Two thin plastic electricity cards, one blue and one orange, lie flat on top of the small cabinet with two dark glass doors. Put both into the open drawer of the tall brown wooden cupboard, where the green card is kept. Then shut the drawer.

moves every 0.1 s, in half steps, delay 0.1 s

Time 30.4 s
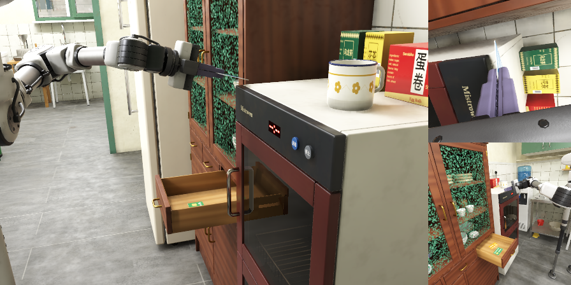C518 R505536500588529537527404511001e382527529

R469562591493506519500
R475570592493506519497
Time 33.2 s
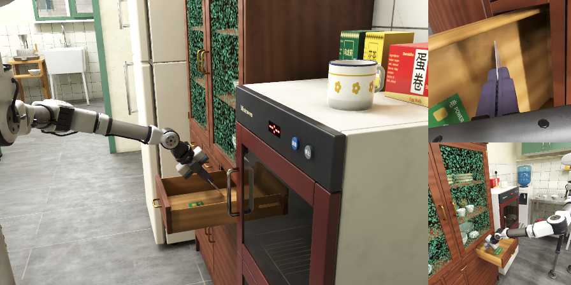C518 R497644570559579515577439520004e384565528

R500500500
hold
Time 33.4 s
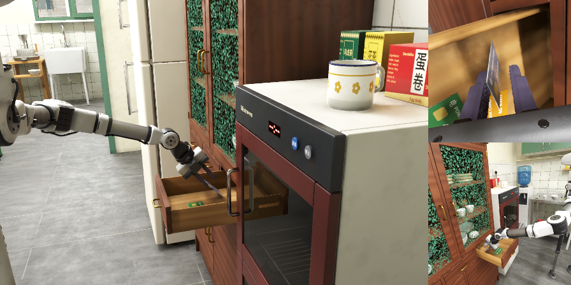C518 R497644570559579515577439520025e384565529

hold
R498500500500500500513
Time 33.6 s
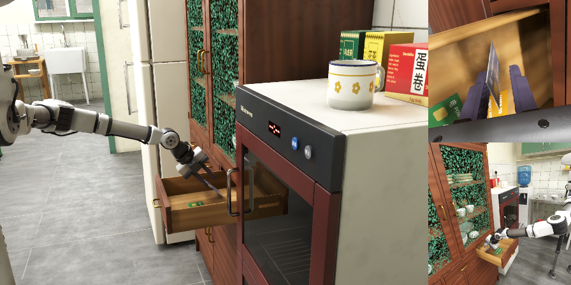C518 R497644570559579515577439520025e384565529

R490506499499500504500
R480512495499500510518
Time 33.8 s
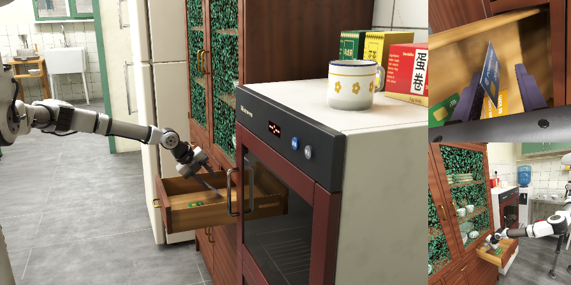C518 R497644570559579515577439520038e384565529

R473516492496500516500
R471520490495500520518
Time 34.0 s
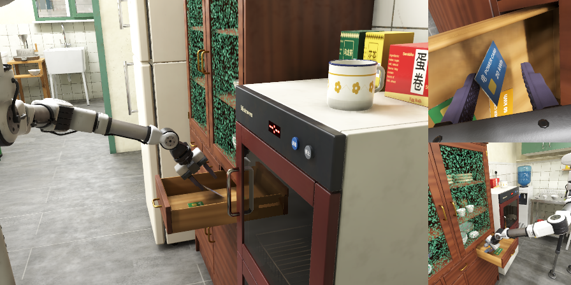C518 R494646570556582515579442520056e384564529

R471520492496500518500
R477518493496500516500
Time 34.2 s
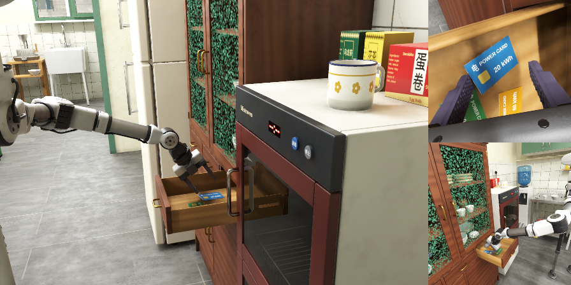C518 R491648569550586513583448521070e384563529

R484510498
R494504497
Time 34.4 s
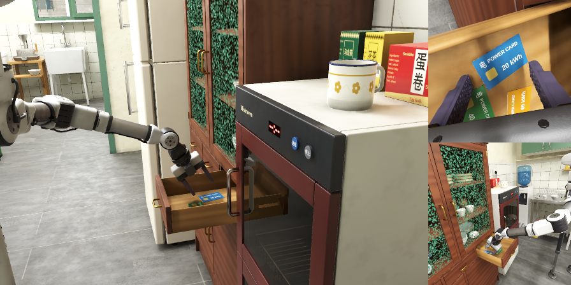C518 R489649568546588512585452521070e384562529

hold
hold
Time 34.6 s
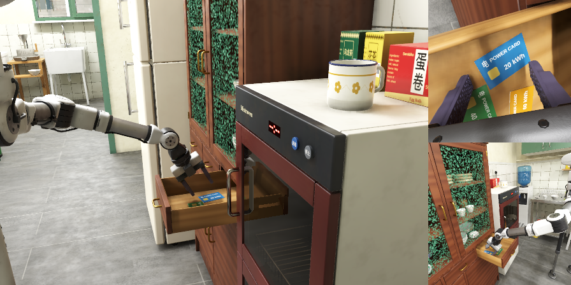C518 R489649568546588512585453522070e384562529

hold
R496476499500500500494
R490448497500500500482
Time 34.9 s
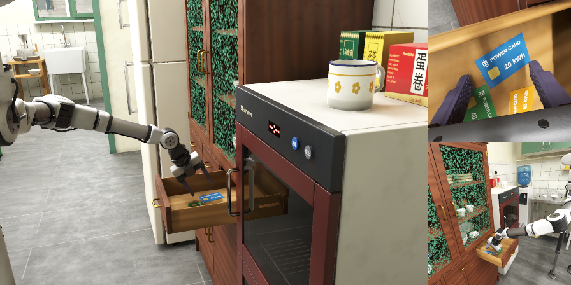C518 R489649568546588512585453522070e384562529

R481418493
R470406484500500498468
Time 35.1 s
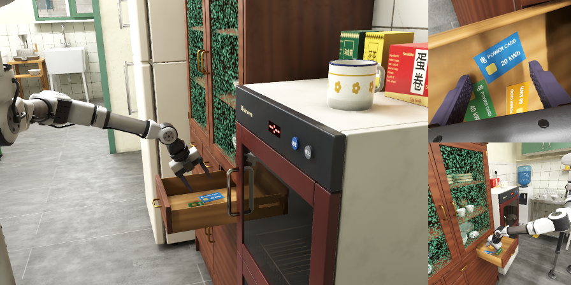C518 R487643568546588512585453522069e382559530

R447416471501500494500
R423440455501500490478
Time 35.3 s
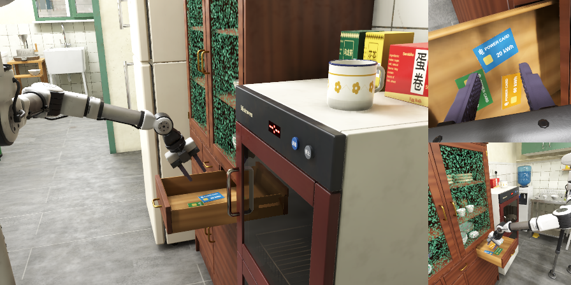C518 R484633566547588512585452522040e378553530

R407468443502500488500
R401486438504500486487
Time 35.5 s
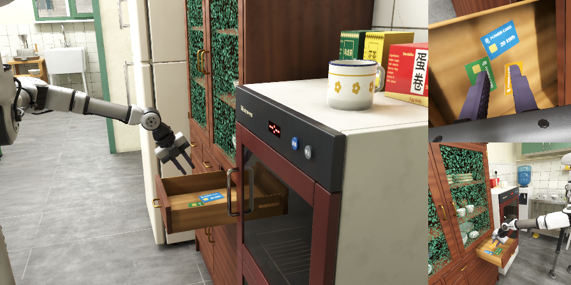C518 R476628561550586513583448521026e367548529

R402496436504502486500
R402498436504502486487
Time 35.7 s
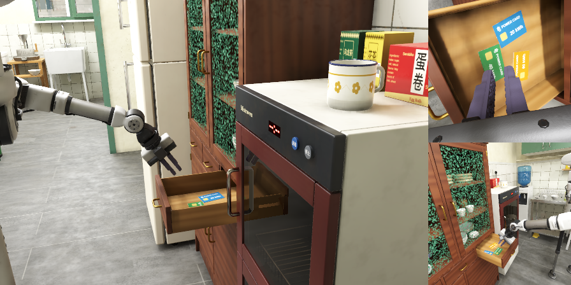C518 R466627555554583514580444521013e355546526

R403506438502500486500
R411522443502500488500
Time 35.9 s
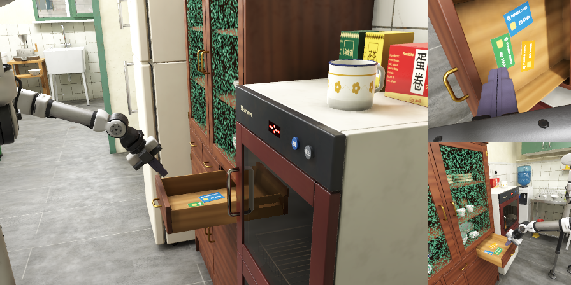C518 R456626549558580515578440519000e343546521

R439552461501500492500
R472576482
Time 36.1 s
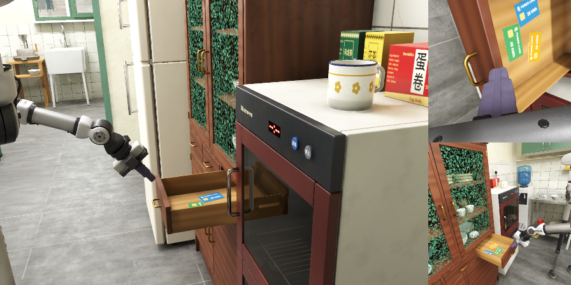C518 R447629543561577516575437519000e332548514

R508574497
R531552508500500500500
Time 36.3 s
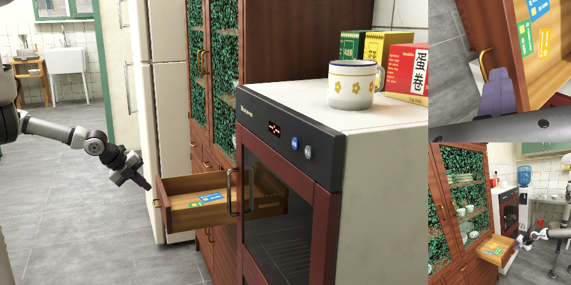C518 R446637542562577516574436519000e329553511

R547524512
R552508515500500498500
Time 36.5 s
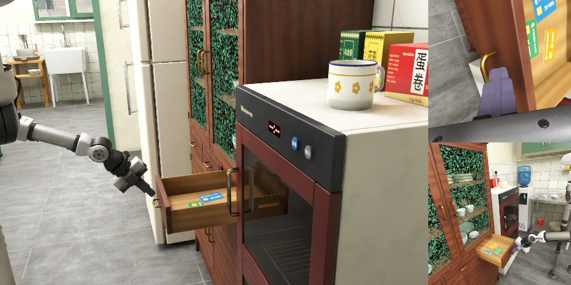C518 R450641543562577516574436519000e331558512

R568500517501500494500
R588500522503500490500
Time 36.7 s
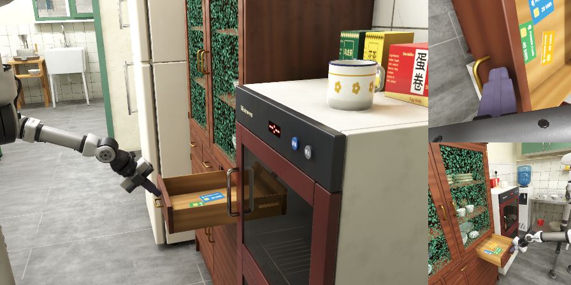C518 R454641544563576516574435519000e335560515

R603500526504500488500
R607500527504500488500
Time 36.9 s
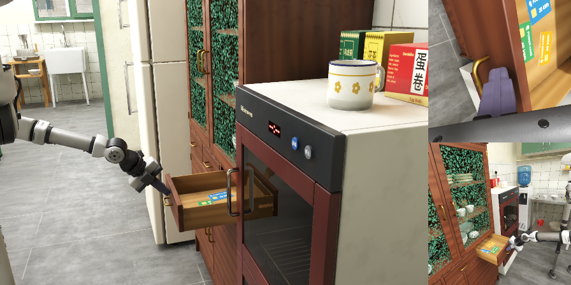C518 R463642546565574517572433518000e341564517

R609500529502500488500
R609498529502500488500
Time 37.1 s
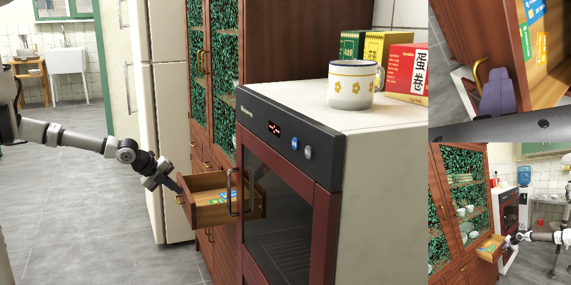C518 R473642549567572518570430518000e348568520

R609498529504500488500
R607498529504500486500
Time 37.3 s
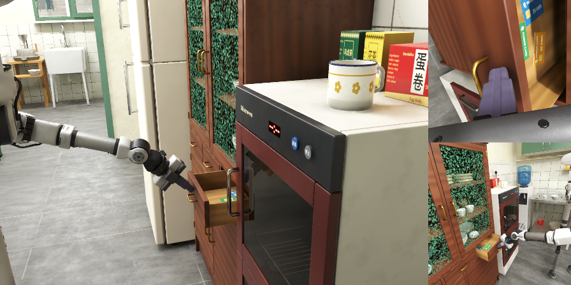C518 R484642551570570518567428518000e357571522

R607498529504500486500
R603496526504500488500
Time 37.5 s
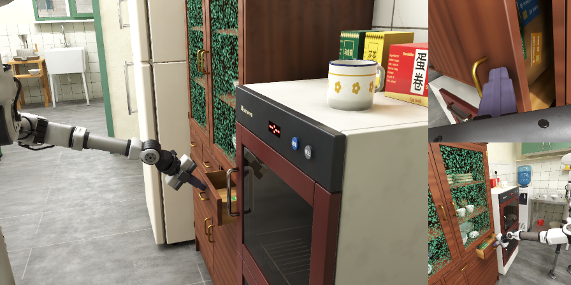C518 R494642554572566519564425517000e365574524

R590496522501500490500
R570496518501500492500
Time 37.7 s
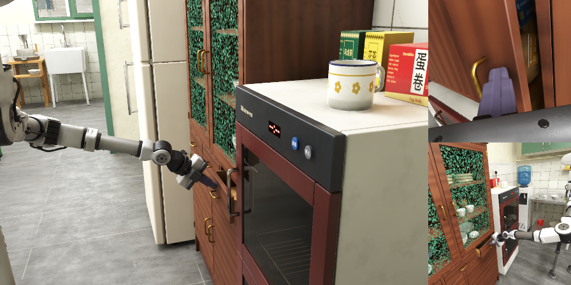C518 R503642556574564519562423516000e374575525

R553496513
R541496510
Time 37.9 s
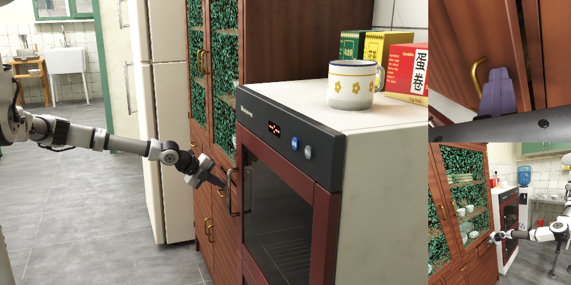C518 R509642558575563519561422516000e380576525

R537494509
R533494509
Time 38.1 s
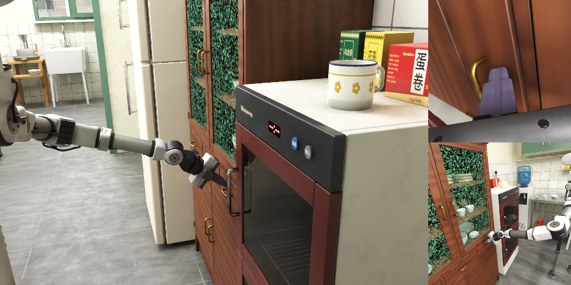C518 R512642559575563519561422516000e384576525

R527494506
hold
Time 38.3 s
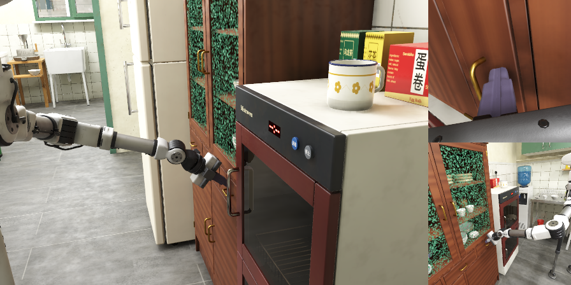C518 R513642559575564519562423516000e386575526

R524494505503500494500
hold
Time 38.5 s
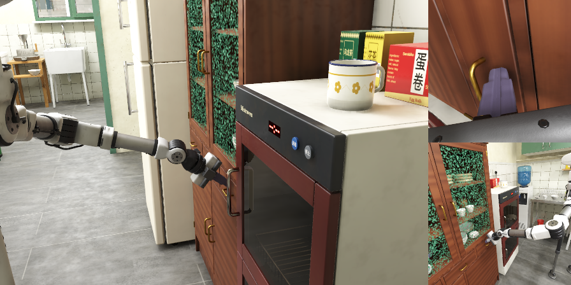C518 R513642559575564519562423516000e387575526

hold
hold
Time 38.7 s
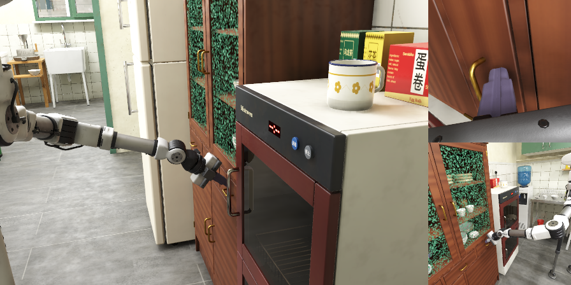C518 R513642559575563519561423516000e387575526

R502494500
R480494495503502494522
R459488490
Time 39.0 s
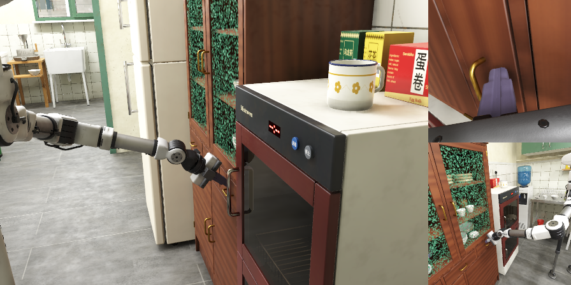C518 R513642559575563519561422516000e386575526

R445484486500500498540
R447484487500498500540
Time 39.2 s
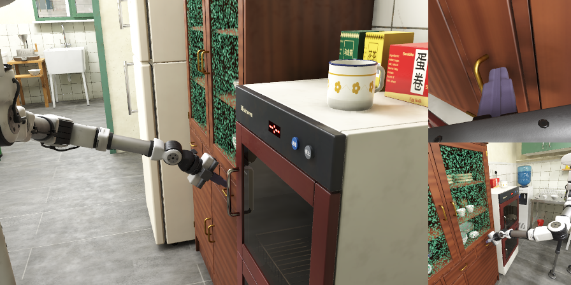C518 R510641558576562519560421515000e381576525

R455484488500500500540
R459484490500500500540
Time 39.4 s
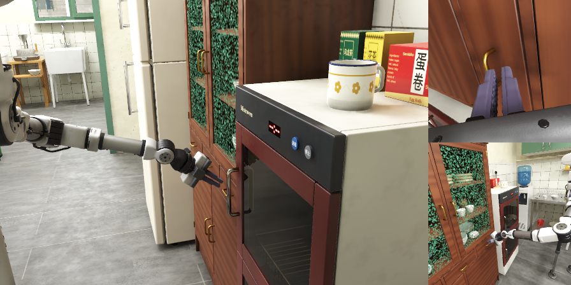C518 R504640557576562520560421515014e375576525

R459482490500500500540
R463484491500500500539
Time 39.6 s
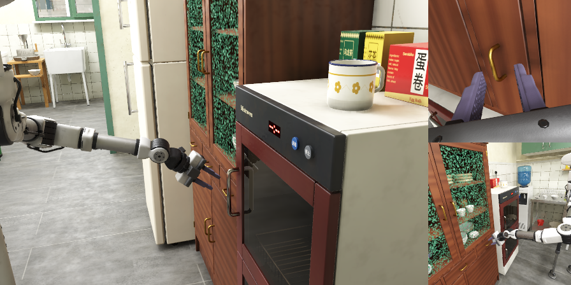C518 R500638556576561520560421515043e370576524

R467486491500500500532
R475488495
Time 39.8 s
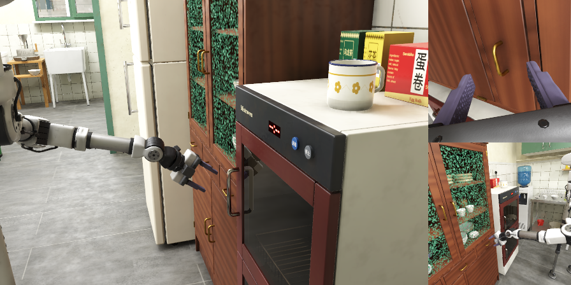C518 R496636555576561520559421515072e366575523

R481492493
hold
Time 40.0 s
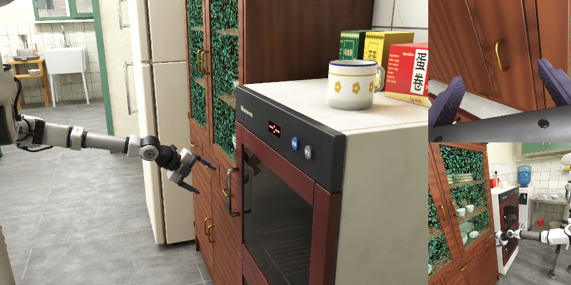C518 R493635554576561520559421515089e363575523

hold
hold
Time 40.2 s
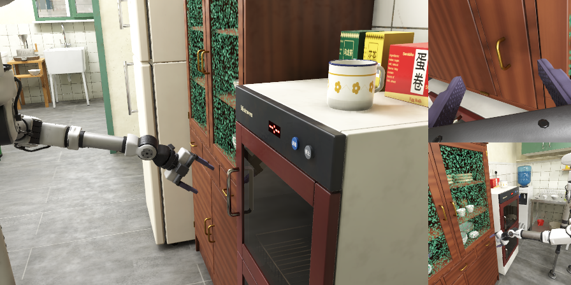C518 R492634553576561520559421515089e361574523

hold
hold
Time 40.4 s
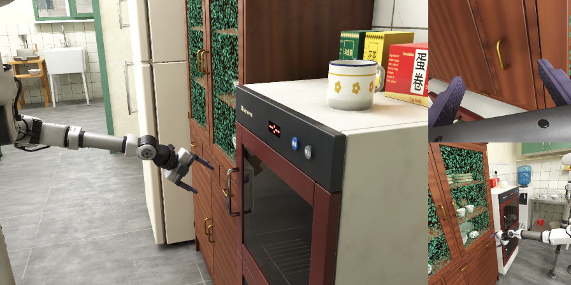C518 R492634553576561520559421515089e361574523

hold
hold
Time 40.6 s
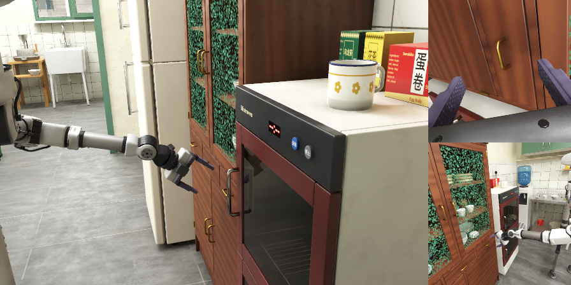C518 R492634553576561520559421515089e361574523

hold
hold
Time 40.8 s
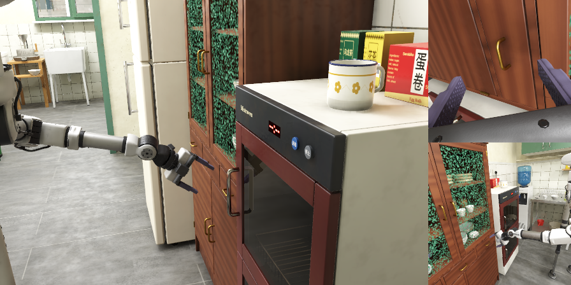C518 R492634553576561520559421515089e361574523

hold
hold
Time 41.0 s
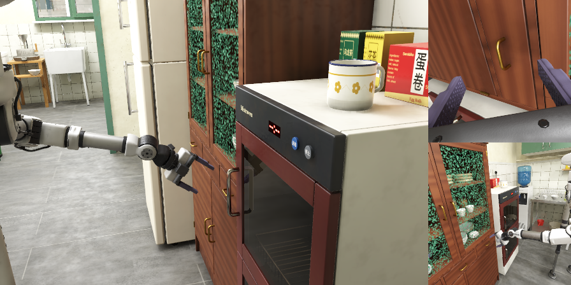C518 R492634553576561520559421515089e361574523

done
